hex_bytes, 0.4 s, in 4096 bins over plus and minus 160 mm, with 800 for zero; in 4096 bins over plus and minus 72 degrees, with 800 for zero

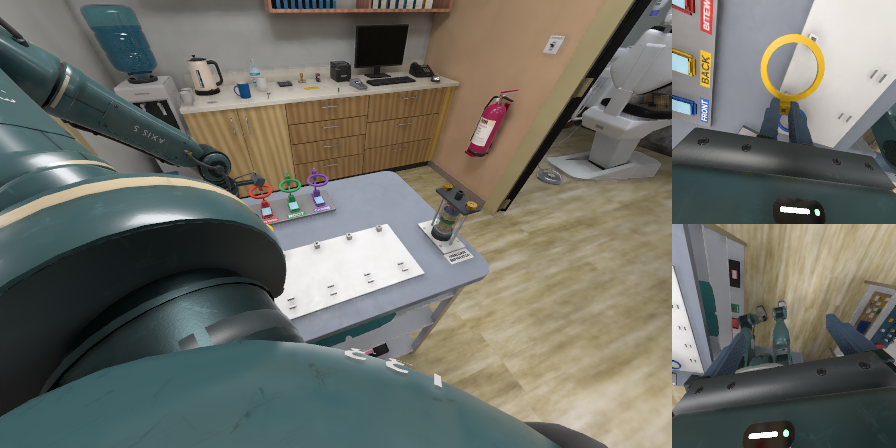R 388 186 -23, 0 100 0, 69 0 -72, 110. L -248 429 401, 1 100 0, 47 -1 -88, 14. Base. Head 46 44. Camera 545, 0 69 72, 100 0 0

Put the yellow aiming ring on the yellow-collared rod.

8008008008008008000007EB45B6CE7F57FFB9AEFC800800800800800
